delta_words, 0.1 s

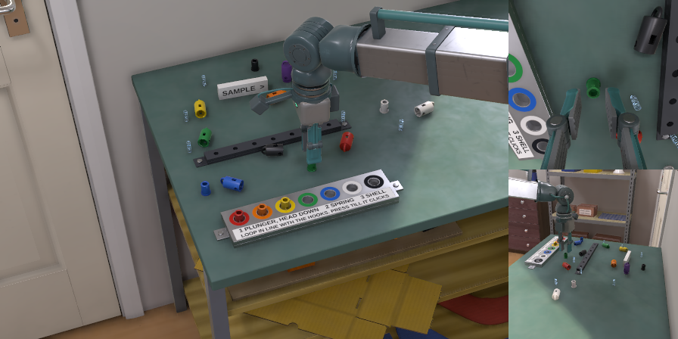R 55 1010 1168, 0 100 0, -20 0 98, 25. Base. Camera 1059, -3 67 74, 100 5 0

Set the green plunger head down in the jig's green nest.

R down 3 tipaway 0 B500500500
